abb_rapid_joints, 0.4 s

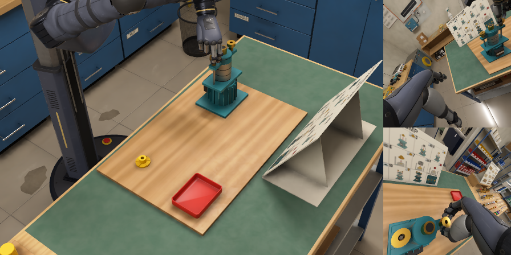R joints 121 8 -119 90 96 -95 134, 546 -76 237, 0 0 -100, 46 -89 0, 19, tips 15 29 124, 24 63 125, 6 64 125, -10 41 57, -22 41 51. L joints 82 87 -45 130 93 -87 34, 392 328 331, 0 0 -100, -99 17 0, 96, tips 15 12 123, 21 -106 124, 4 -106 125, -13 -107 122, -28 -104 102. Torso joints 726. Base. Camera 908 -1399 1261, -23 68 -70, 96 29 -3
T_ROB_R: MoveAbsJ [121.3,8.3,-119.0,89.8,95.8,-94.8,133.5], vmax, fine, tool0;
T_ROB_R: g_MoveTo 18.7;
T_ROB_R: Set_thumb [15.0,29.5,124.1];
T_ROB_R: Set_index [23.9,62.6,125.4];
T_ROB_R: Set_middle [5.5,63.8,125.4];
T_ROB_R: Set_ring [-9.7,41.1,56.6];
T_ROB_R: Set_little [-21.9,41.3,51.4];
T_ROB_L: MoveAbsJ [82.0,87.3,-45.4,130.3,93.1,-87.5,34.3], vmax, fine, tool0;
T_ROB_L: g_MoveTo 96.0;
T_ROB_L: Set_thumb [15.1,12.0,123.1];
T_ROB_L: Set_index [21.1,-105.7,124.2];
T_ROB_L: Set_middle [4.0,-106.2,125.3];
T_ROB_L: Set_ring [-12.5,-106.9,121.5];
T_ROB_L: Set_little [-28.1,-104.4,102.2];
Set_torso [726.4];
Set_base [0.0,0.0,0.0];

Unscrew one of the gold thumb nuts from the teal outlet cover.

T_ROB_R: MoveAbsJ [123.2,24.5,-117.5,108.2,76.9,-70.3,96.5], vmax, fine, tool0;
T_ROB_R: g_MoveTo 4.0;
T_ROB_R: Set_thumb [16.3,46.2,118.9];
T_ROB_R: Set_index [21.9,54.6,122.3];
T_ROB_R: Set_middle [5.8,55.2,122.5];
T_ROB_R: Set_ring [-9.7,42.7,55.8];
T_ROB_R: Set_little [-21.6,41.4,51.3];
T_ROB_L: MoveAbsJ [82.1,87.0,-45.2,130.2,93.1,-87.9,34.3], vmax, fine, tool0;
Set_torso [724.9];
Set_base [0.1,0.0,0.0];
